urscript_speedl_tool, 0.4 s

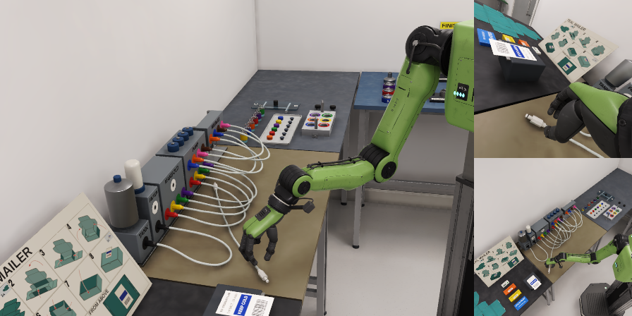R 14 813 1087, -4 100 -7, -94 -6 -34, 22, tips 15 29 124, 23 66 125, 7 66 125, -10 40 66. Base. Camera 1720, -3 43 90, 100 6 0

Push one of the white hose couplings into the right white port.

speedl(in_tool([0.017, 0.008, 0.076, 0.00, 0.02, -0.02]), a=5)
rq_move(191)
set_thumb([0.000, -0.005, 0.000])
set_index([0.000, 0.000, 0.000])
set_middle([0.000, 0.002, 0.000])
set_ring([0.000, -0.001, 0.002])
set_base([0.000, 0.000, 0.000])
